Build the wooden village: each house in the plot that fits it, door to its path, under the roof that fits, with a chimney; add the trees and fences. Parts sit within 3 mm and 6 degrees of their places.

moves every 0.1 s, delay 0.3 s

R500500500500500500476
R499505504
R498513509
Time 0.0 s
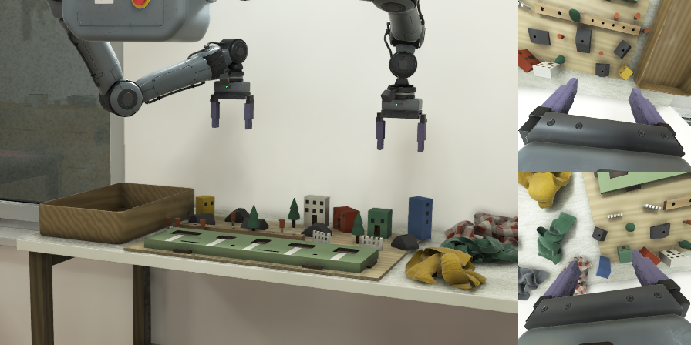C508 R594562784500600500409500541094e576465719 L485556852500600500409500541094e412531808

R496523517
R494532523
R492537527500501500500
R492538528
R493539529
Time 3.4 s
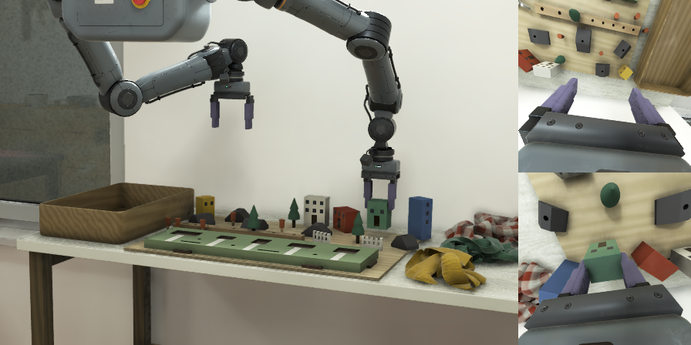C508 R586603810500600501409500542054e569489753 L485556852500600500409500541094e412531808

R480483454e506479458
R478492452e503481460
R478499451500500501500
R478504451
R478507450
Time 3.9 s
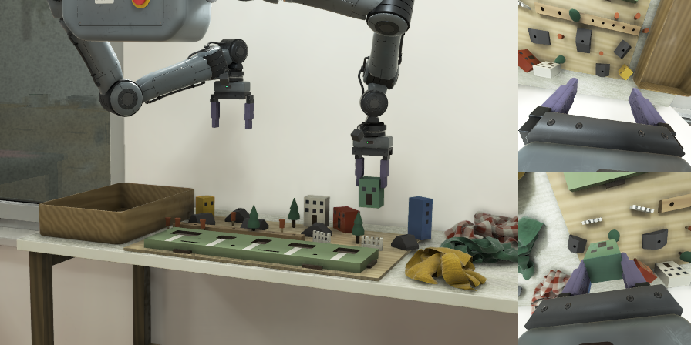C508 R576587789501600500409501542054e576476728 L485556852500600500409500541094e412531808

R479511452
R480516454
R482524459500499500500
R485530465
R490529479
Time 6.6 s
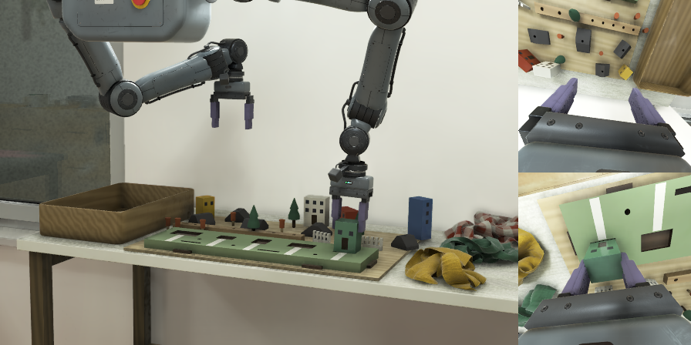C508 R557607748498600500409498541054e573473709 L484556852500600500409500541094e412531808

hold
hold
R500500500500500500510
hold
hold
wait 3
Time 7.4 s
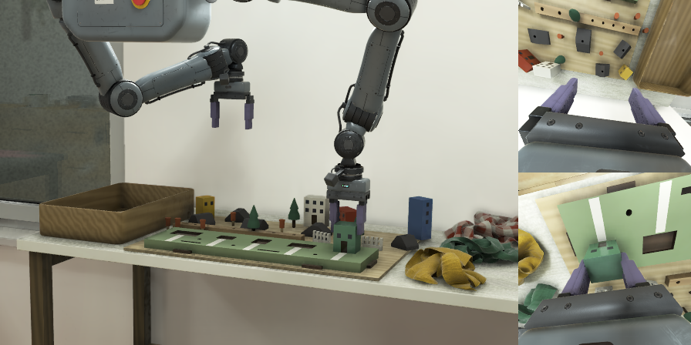C508 R557609747500600501409500541054e573474710 L485556852500600500409500541094e412531808

hold
hold
L494509496
L488520490
R499500499 L478529483
L471532478
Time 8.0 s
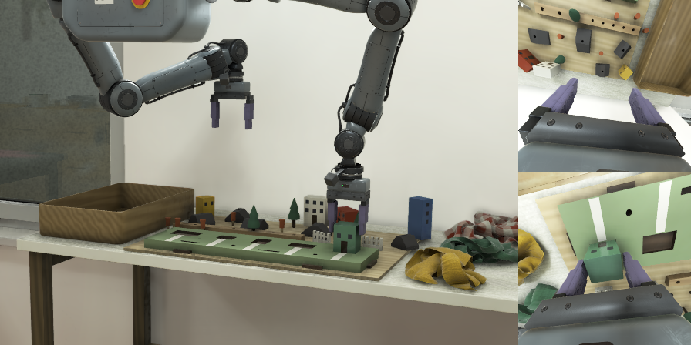C508 R557608747500600501409500541064e573474710 L484557852500600500409500541094e411532807

L466530474
L463525471
L460517469
L459510468
L458506468
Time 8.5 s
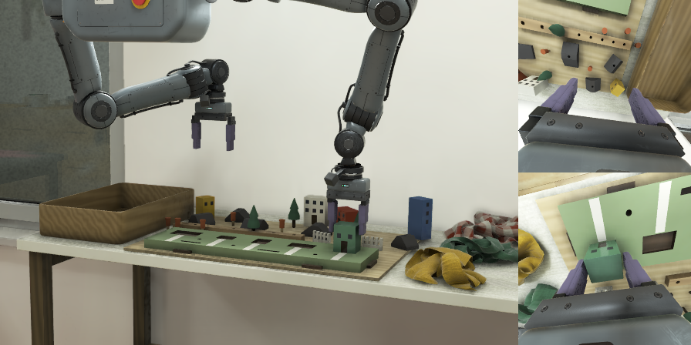C508 R557608747500600501409500541064e573474709 L470571841500600500409500541094e397539798

L458504468
L458505468
L461509470
L472513478
L484515488
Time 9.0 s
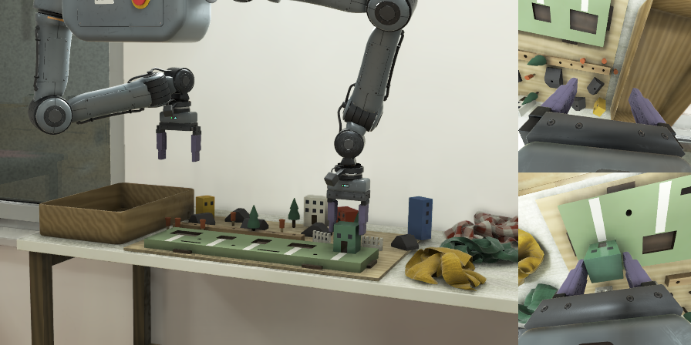C508 R557608747500600501409500541064e573474709 L446576824500600500409500541094e371541784

L494509495
L498503499
hold
hold
hold
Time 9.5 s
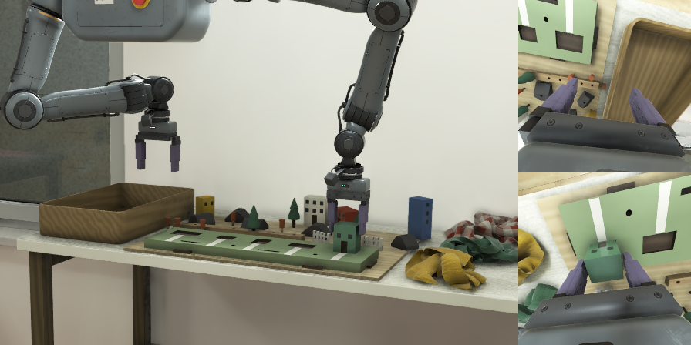C508 R557608747500600501409500541064e573474709 L435582816500600500409500541094e355538776

L499501502
L496502506500501501500
L492503512e499499503
L487505519501502501500e498499504
L481507526501503502500e498499503
L476507530501503503500e498500504
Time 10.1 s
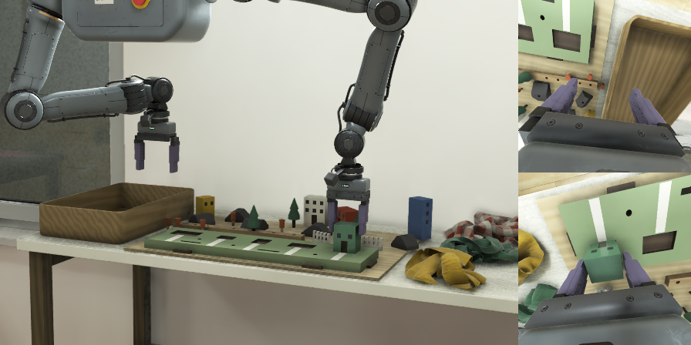C508 R557608747500600501409500541064e573474709 L434582818499600500409499541094e355538776

L472507534501504503500e498500505
L465508537502504503500e497500505
L460507539502504503500e496499505
L455506538501505504500e496499507
L452504537501505504500e496499507
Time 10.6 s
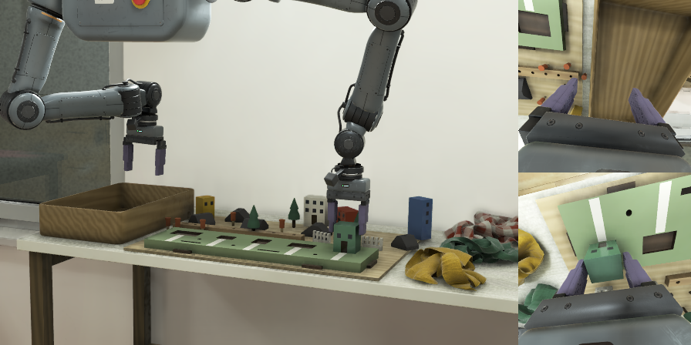C508 R557608747500600501409500541064e573474710 L422586834495600502412495547094e355537777

L450501532500503503500e497499506
L451498524499501501500e498499504
L455497517498499499500e499500503
L458497511497499498500e500500503
L462497508498499497500e499500503
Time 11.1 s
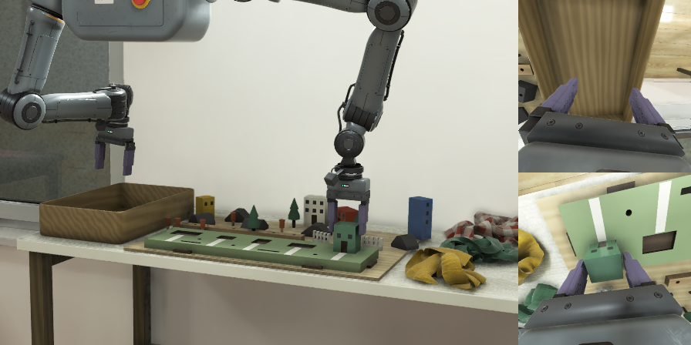C508 R557608747500600501409500541064e573474710 L396588854491600503416491553094e354537780

L466498506499499497500e499500502
L471498504500500497500e499500502
L476498502500500497500e499500501
L481499501500500498500e499500501
L487499501501500499500e499500501
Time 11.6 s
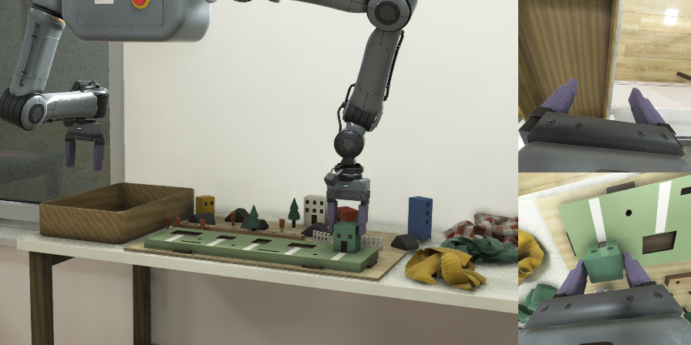C508 R557609747500600501409500541064e573474710 L375587859496600499414497552094e354537780

L492499501501500499500e499499501
Le500500501
L499500500
hold
hold
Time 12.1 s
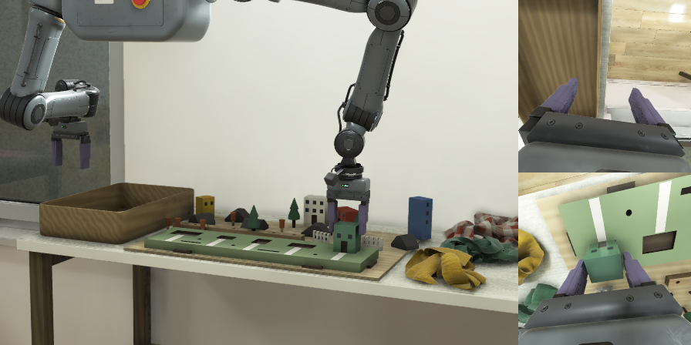C508 R557608747500600501409500541064e573474710 L367586860500600500414500552094e354537781

R500490500 L500500500499499500500
R500479502500499500496 Le503501498
R502474515500495500500
R503476530500491500500
R504484543500489500500
R504492548499488500500
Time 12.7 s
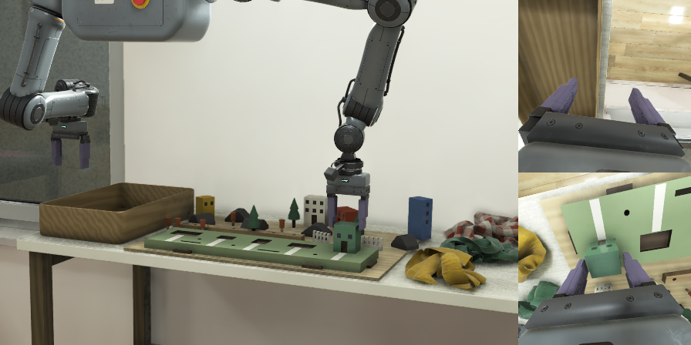C508 R556604748500600501408500540064e573471708 L367586860500600499414500551094e355538781

R504497550499488500500e504515534
R504499550500488500500
R505499551500487500500
R505501549499487500500
R505502550500488500500
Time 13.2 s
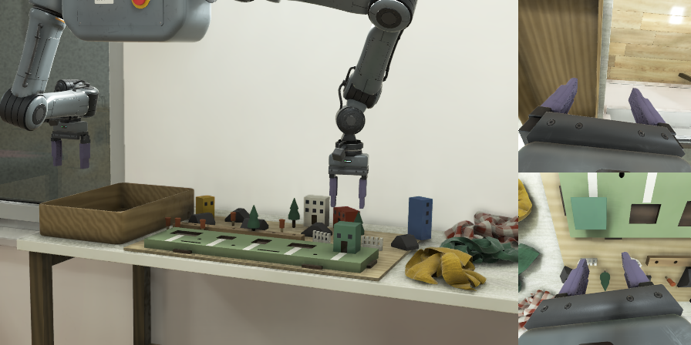C508 R559596770500600501402500521060e574475717 L367586860500600499414500551094e355538780

R504503550500488500500
R504504549500488500500
R504505550500488500500e489510545
R505507550500487499500e486509547
R505509549500487499500e482510547
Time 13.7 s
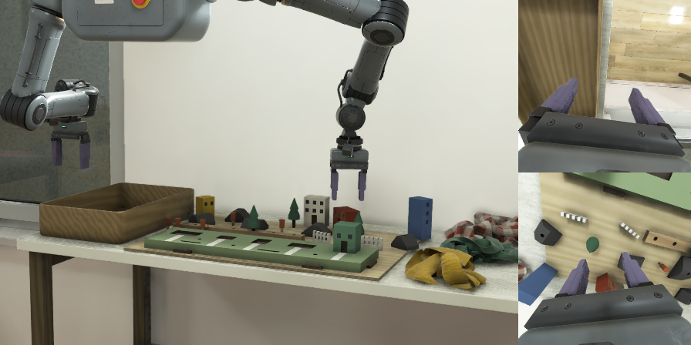C508 R562597797499600500400499497060e573483739 L367586860500600500414500551094e355538780

R504512547500488500500e477511547
R504514543500489499500e473511545
R503515529500492499500
R502515515500496499500
R502510504
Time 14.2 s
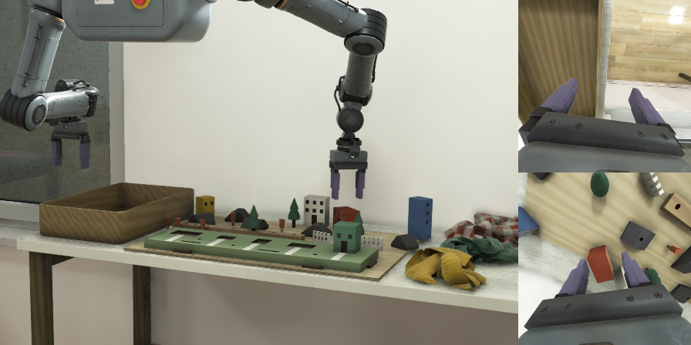C508 R565602824499600500404499473060e565489764 L367586860500600499414500551094e355538780

R501504500501499500500
hold
hold
hold
hold
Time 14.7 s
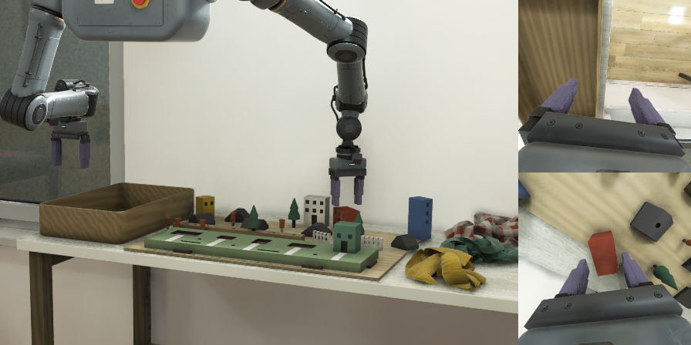C508 R566607833500600500406500465060e557493775 L367586860500600499414500551094e355538780

R500500500
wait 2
R500514500
R500526500500500500475
R498522500
R499511501
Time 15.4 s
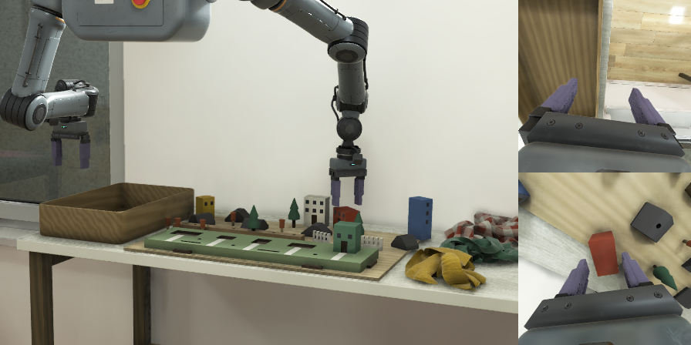C508 R567608833500600501406500465060e557493774 L367586860500600499414500551094e355538780

hold
R501501500
hold
hold
hold
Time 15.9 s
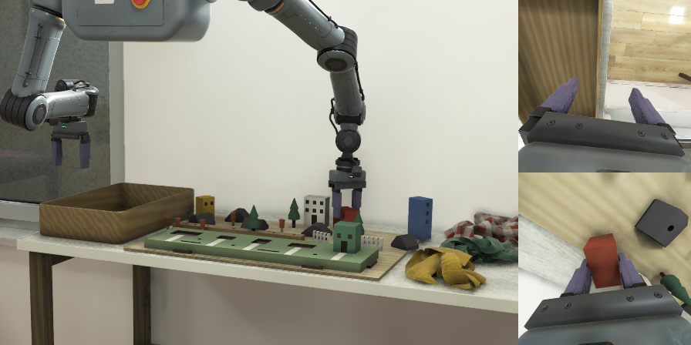C508 R566616833500600500406500465045e551499778 L367586860500600499414500551094e355538780

hold
R500489500
R500476500500498500500
R501462500500495500500
R499453499500493500500
R492450497499493500500e523470486
R483454493499493501500e520471486
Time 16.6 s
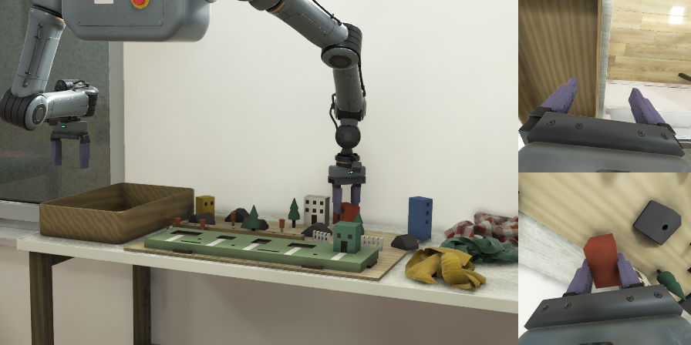C508 R566611833500600500407500463044e555495776 L367586860500600499414500551094e355538780

R469466489500492501500
R459479484500492500500
R453490482499492500500
R451496482499493501500
R452500481500493501500
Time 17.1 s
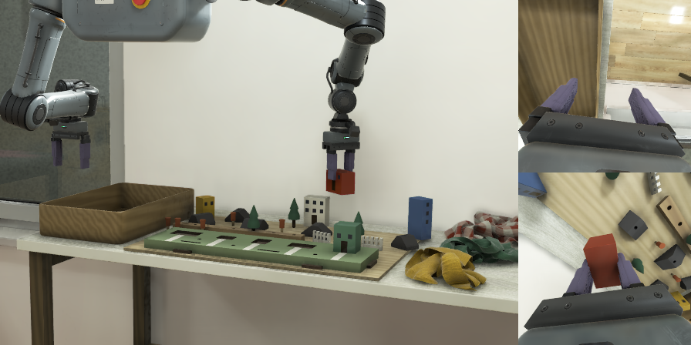C508 R559587830500600501413500451044e567481767 L367586860500600499414500551094e355538780

R452500481500492500500
R452500481500492500500
R451500481500493500500
R451500481499493500500e490508514
R452499482499492501500e488507517
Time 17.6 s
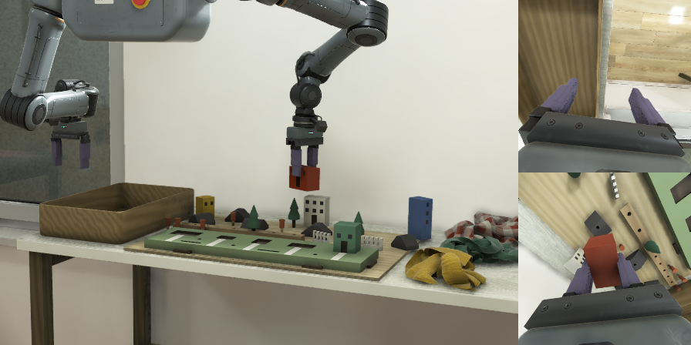C508 R530584820500600501422501438044e566484765 L367586860500600499414500551094e355538780

R452499482500492501500
R451500481500492500500
R451500481500492500500e478505529
R452500482500493500500e475496536
R453499482500493500500e469497537
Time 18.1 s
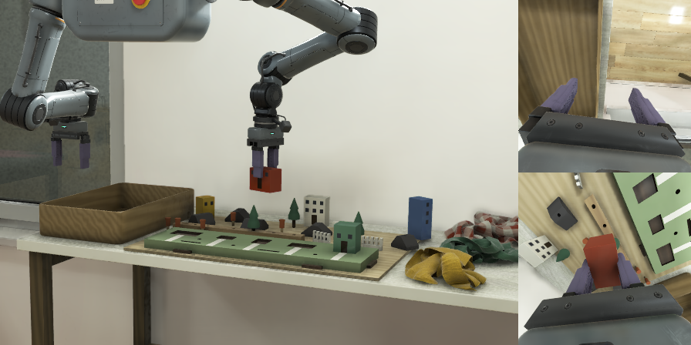C508 R505584811500600500431500428044e561488772 L367586860500600499414500551094e355538780

R452499481499492500500e464500536
R451501481499492500500e459502535
R453504482500493500500e458514524
R457515483500493500500e461526511
R463527485500492501500e465528503
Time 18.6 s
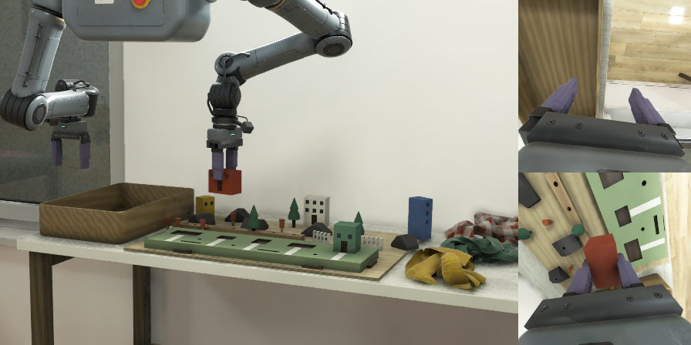C508 R475584800500600500443500418044e541490794 L367586860500600499414500551094e355538780

R475538491500492501500e474524498
R488543496500493500500
R496537498500495500500
R500525499
R501512501
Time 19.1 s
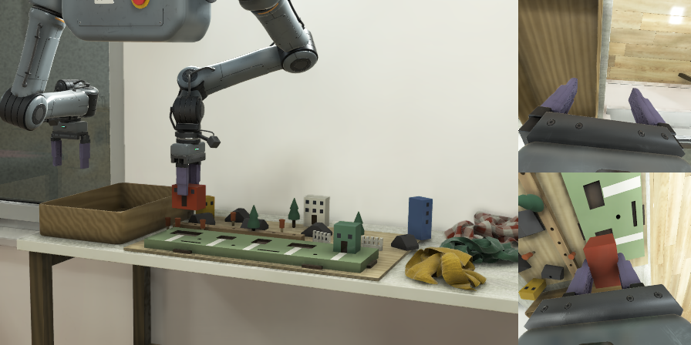C508 R457596793500600500455500411044e526501797 L367586860500600499414500551094e355538780

R501504501
R500500500500499500500
hold
R500499500
hold
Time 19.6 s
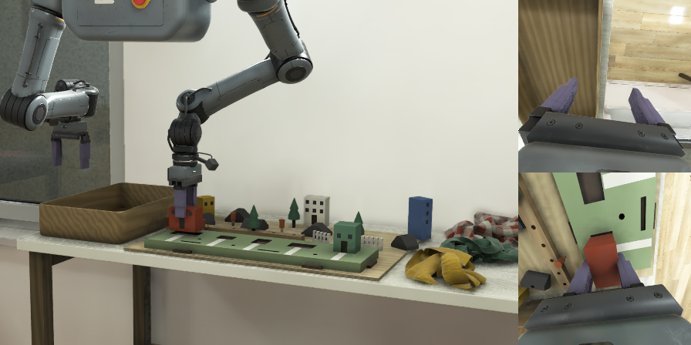C508 R456608793500600500459500409044e523506795 L367586860500600499414500551094e355538780

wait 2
R501501500499501502500
R501502501497501504500
R502501501496500505500
R501501501497500505500
R500503500
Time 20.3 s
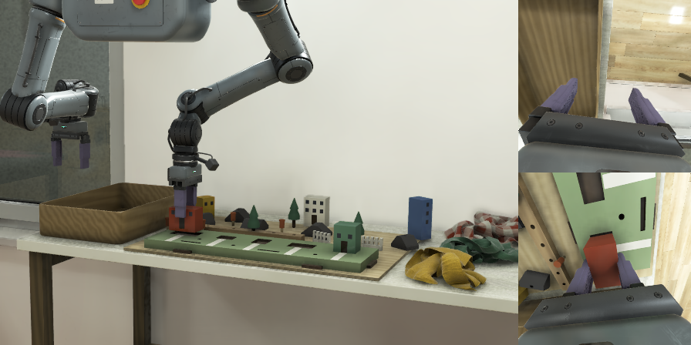C508 R456608793499600499459499409044e524506794 L367586860500600499414500551094e355538780

R500504499
R502503500
R504501502
R502501501502500496500
R500503499505500493500
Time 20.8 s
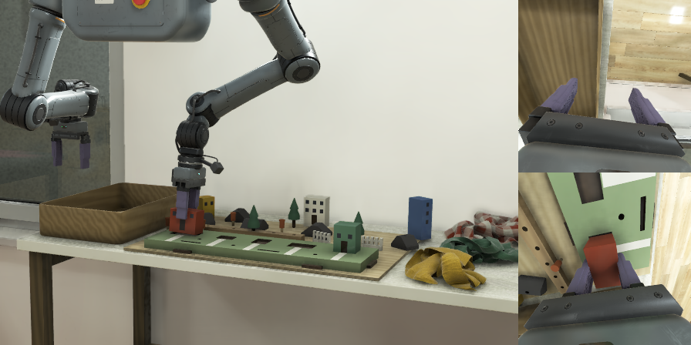C508 R456610793493600495459493409044e528506792 L367586860500600499414500551094e355538780

R499505498504500494500
R499505499
R499503500 L501500500
hold
hold
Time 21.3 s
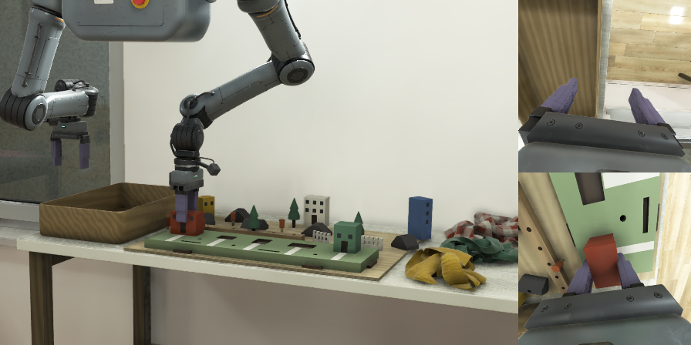C508 R456611793499600500459499409044e524508793 L367586860500600499414500551094e355538780

hold
R500500499500500500510
hold
hold
R500500500
hold
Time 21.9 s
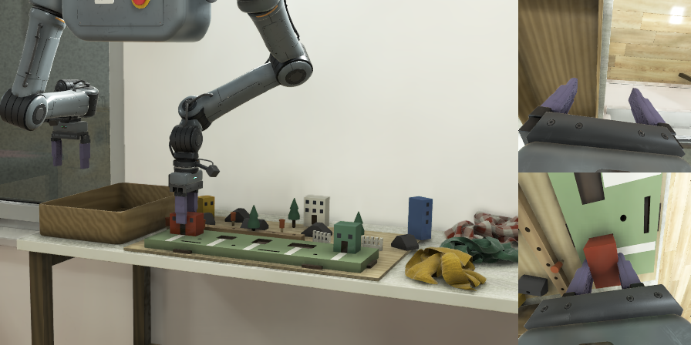C508 R456612793500600500459500409044e523508793 L367586860500600499414500551094e355538780

hold
hold
hold
R500489500e502493505
R500477500
R500474501
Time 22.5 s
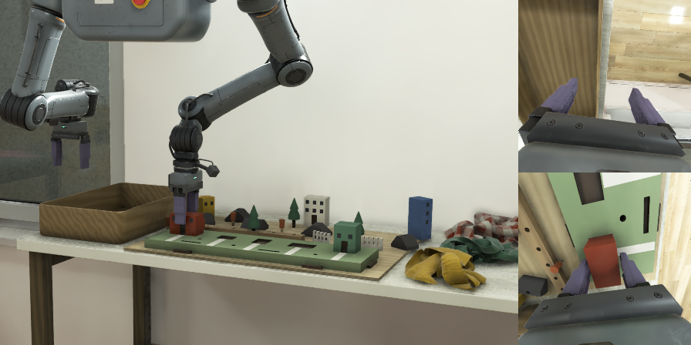C508 R456612792500600500459499409054e523508793 L367586860500600499414500551094e355538780

R500478500
R500487500
hold
R500499500
hold
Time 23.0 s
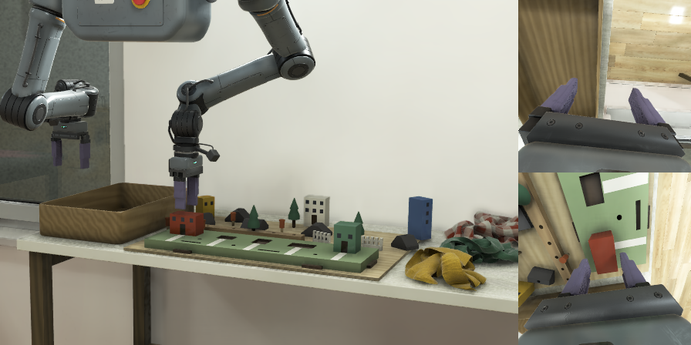C508 R456601792500600500459499409054e525504796 L367586860500600499414500551094e355538780

L500499500
R500495500e500494501 L500495500e499495500
R500487500e500486501 L500487500e500487500
R500480501e500480501 L500479500e499480500
R500476500e500478501 L500476500e497478500
R499475500e500478501 L500476500e496478501
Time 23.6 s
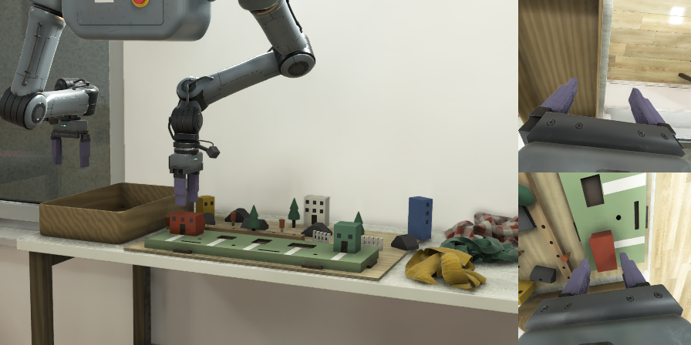C508 R456599792500600500459499409054e525502796 L367584860500600499414500551094e355537780

R500479500e500479500 L500478500e499479501
R500486500e499482498 L500485501e506481499
R500494499e499490498 L500494500e507489499
hold
R500500500
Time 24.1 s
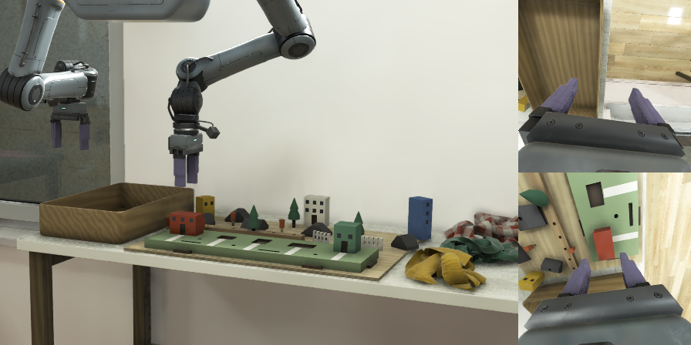C508 R456587793500600500459500409054e525491796 L367572860500600500414500551094e353525781

hold
hold
R510497506500505500525
R520495512500511500500
R530497518500515500500
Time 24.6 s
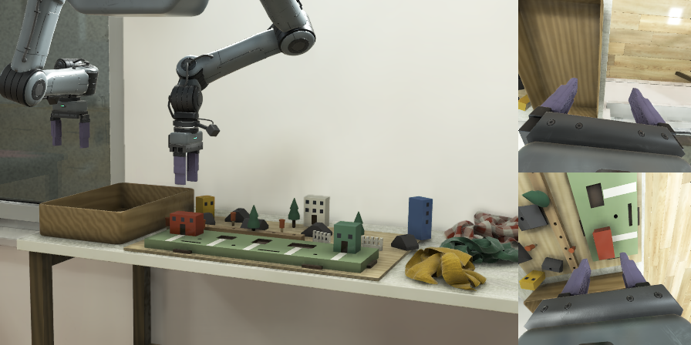C508 R456586792500600500459499409054e525488796 L367571860500600500414500551094e355522780

R534501521500517500500
R537503524500518500500
R538504524500519500500e526491487
R538505523500519500500e523491488
R537505523501519500500e520492488
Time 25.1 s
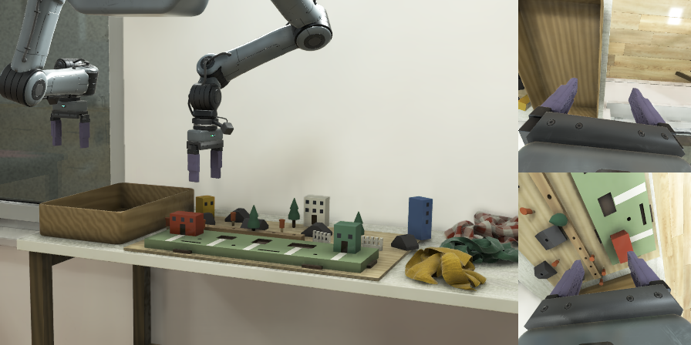C508 R470585801500600500438500422079e535485792 L367571860500600499414500551094e355522780

R537505524501518500500
R537505524500518500500
R537506523500519500500
R536506523500519500500
R537505522500518500500
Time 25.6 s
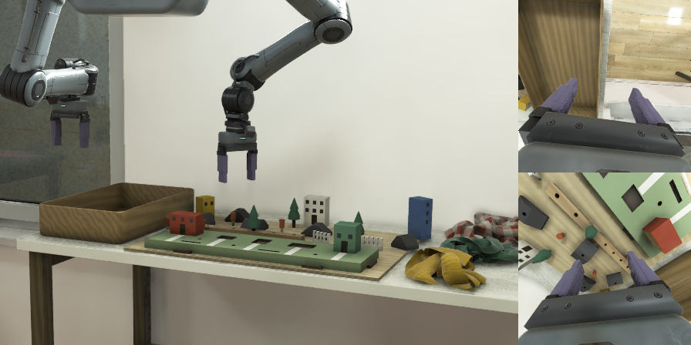C508 R491588813500600500414500448079e547481785 L367571860500600499414500551094e355523780

R537505523500518500500
R537505523500519500500e503497499
R537505523500519500500
R537505523501518500500
R537506523501518499500
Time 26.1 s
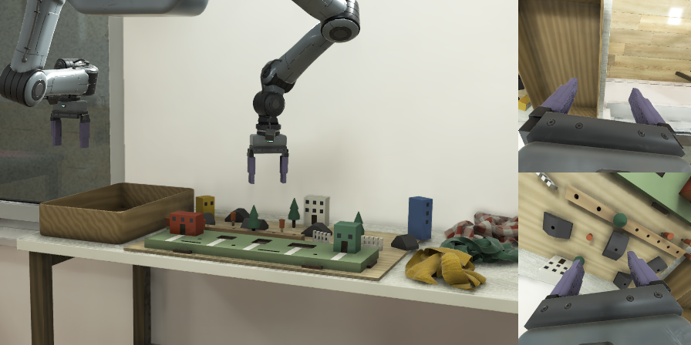C508 R514591827499600500401499486079e553479780 L367571860500600499414500551094e355523780

R537507523500518499500 L500500500
R536507523500518500500
R536508522500519500500
R534510521500518500500
R524512517500513500500
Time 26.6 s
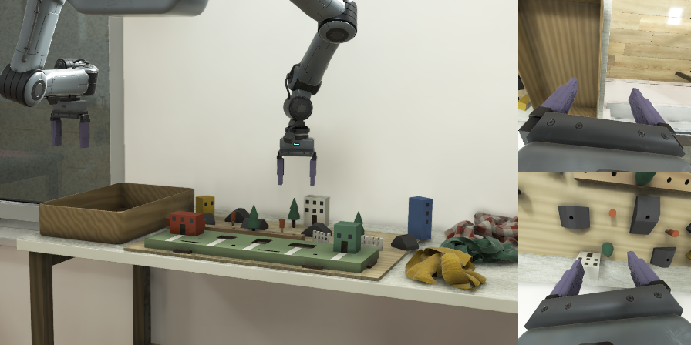C508 R533594838500600500402500518079e551480781 L367571860500600500414500551094e355523780

R515514510500508499500
R507510504501504499500
R502504501
hold
hold
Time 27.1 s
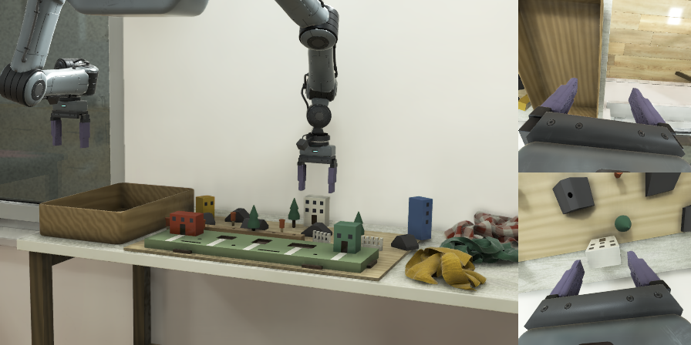C508 R546601846500600500409500541079e540485788 L367571860500600500414500551094e355523780

hold
hold
hold
R500514499500499500500
R500527499499498500475
R498523499
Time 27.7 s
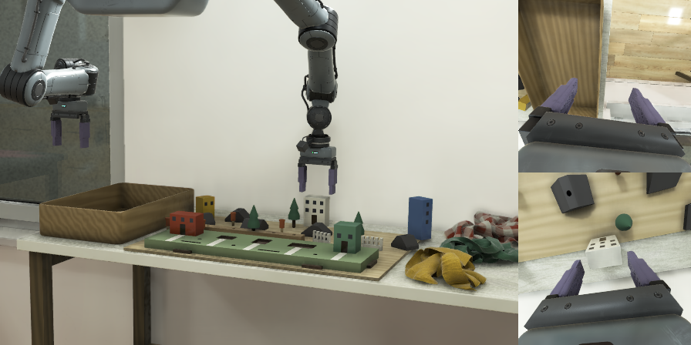C508 R546601846500600501409500542079e540486788 L367571860500600499414500551094e355523780

R498510501
Re496502500
R501501500
hold
hold
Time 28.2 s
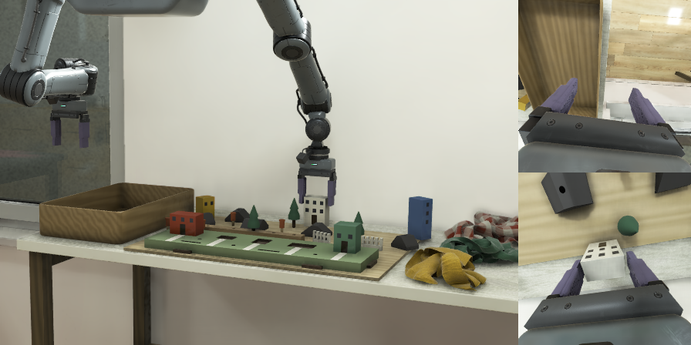C508 R546610846500600500408500540070e524492794 L367571860500600499414500551094e355523780

hold
hold
R499490499
R499479497
R502469491
R498468484e548486468
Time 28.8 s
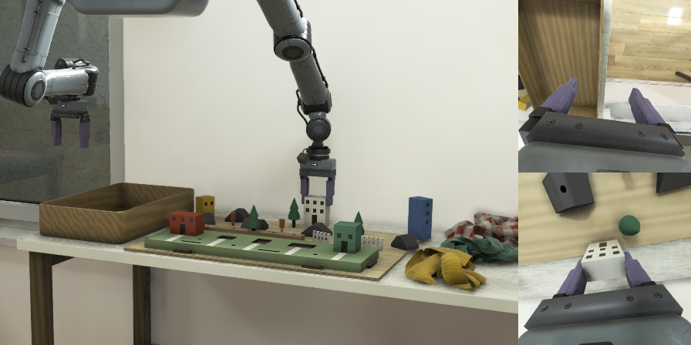C508 R546610846500600500408500540064e524492794 L367571860500600499414500551094e355523780

R496470476e542489465
R494477464e538490461
R492485454e534492458
R490494449500500501500e528494458
R490500448
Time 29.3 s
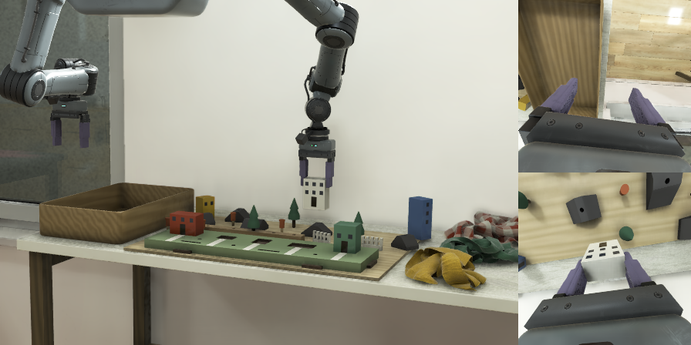C508 R545594837500600500408500540064e551484778 L367571860500600499414500551094e355523780

R490502449
R491504449
R491505449
R491505449
R491505449e509492468
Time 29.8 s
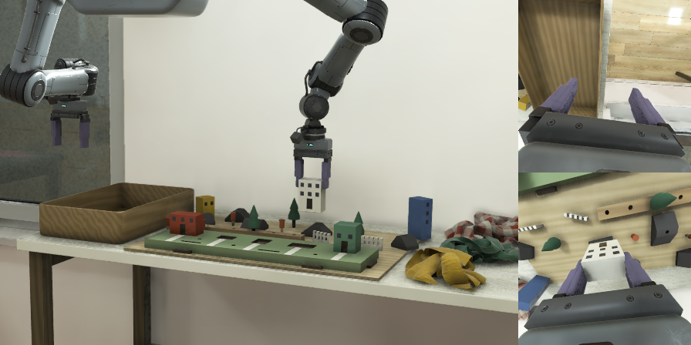C508 R539592809500600500409500540064e565481755 L367571860500600499414500551094e355523780

R491505449e507491469
R491505449e505492469
R492507449e504492470
R492508450
R493510457
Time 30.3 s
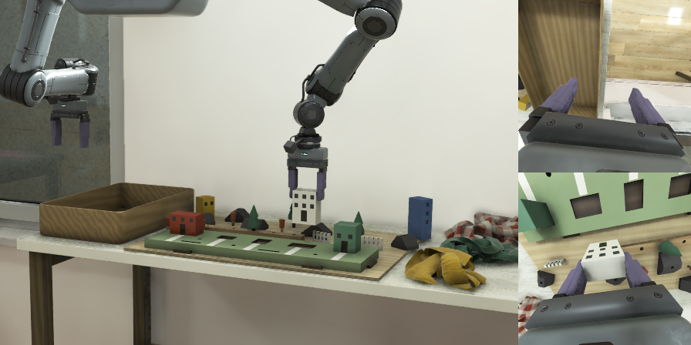C508 R534595781500600500408500540064e570478736 L367571860500600499414500551094e355523780

R495513472
R498512487
R499507497
R500502499
hold
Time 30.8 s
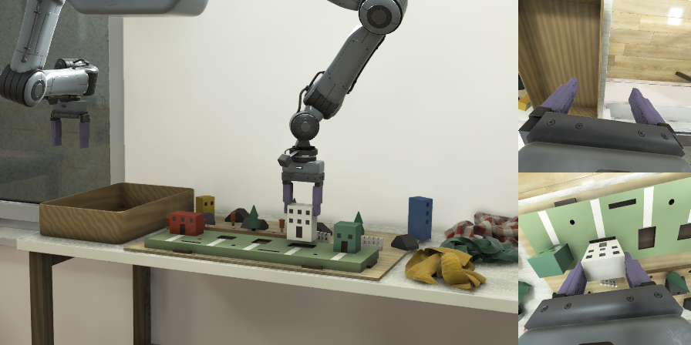C508 R530601760500600500409500540064e570476723 L367571860500600499414500551094e355523780

hold
hold
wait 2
R501501501499500502500
R502501502497500504500
R503501502496500505500
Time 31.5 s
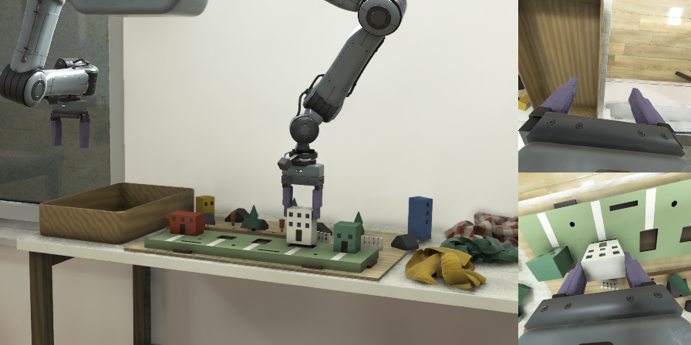C508 R530602759500600500408500540064e570477722 L367571860500600499414500551094e355523780

R502501502496500505500
R502503501
R501504501
R502503500
R503501501501500499500
